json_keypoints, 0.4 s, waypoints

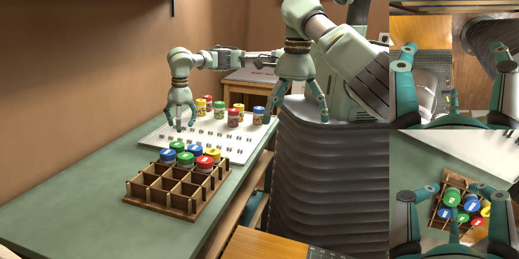R 566 -128 156, 1 0 -100, -79 61 -1, 64, tips 0 -40 147, 35 20 146, -34 20 146. L 303 256 328, 0 0 -100, 0 -100 0, 142, tips 0 82 147, 71 -41 147, -71 -41 147. Base. Camera 601 1011 594, -7 -93 -37, -100 8 0
{"right": {"points": [565.0, -127.6, 275.6, 599.9, -153.2, 156.1, 533.1, -102.3, 155.2], "thumb": [0.0, -40.0, 146.7], "index": [34.7, 20.2, 146.2], "middle": [-34.4, 20.2, 146.1]}, "left": {"points": [303.5, 256.0, 447.6, 303.2, 174.6, 327.8, 303.3, 336.7, 327.4], "thumb": [0.0, 82.0, 146.6], "index": [71.1, -41.1, 146.5], "middle": [-71.1, -41.0, 146.5]}, "base": [0.0, 0.0, 0.000]}

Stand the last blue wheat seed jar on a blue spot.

{"right": {"points": [493.1, -278.4, 274.5, 526.7, -304.2, 154.7, 460.0, -253.2, 154.4], "index": [34.8, 20.3, 146.2], "middle": [-35.0, 20.1, 146.1]}, "left": {"points": [303.3, 256.3, 447.5, 303.2, 175.1, 327.7, 303.3, 337.2, 327.4]}}
